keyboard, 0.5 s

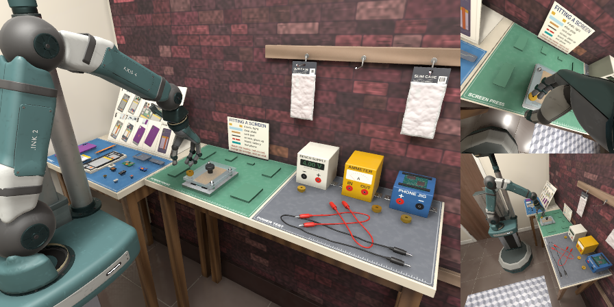R -178 434 887, -34 93 -12, 73 34 59, 37, tips 15 22 124, 24 72 125, 6 76 125. Base. Camera 533, -2 42 91, 100 4 0

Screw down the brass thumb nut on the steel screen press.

> d15 f22 w14 i4 q42 l29 x2 thumb 1 0 0 index 0 1 0 middle 0 -5 0
